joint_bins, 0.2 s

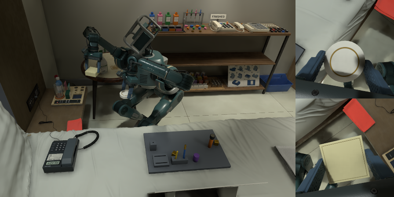R joints 141 46 -103 110 122 -89 -144, 389 -160 835, 24 12 -96, 46 -89 1, 74. L joints 132 48 -95 114 115 -92 49, 387 163 809, 24 -7 -97, -31 -95 -1, 73. Torso joints 14. Base. Camera 1107 964 1547, -61 -53 -59, -68 73 4

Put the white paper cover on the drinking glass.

128 128 128 128 128 128 128 166 128 128 128 128 128 128 128 168 128 128 127 124
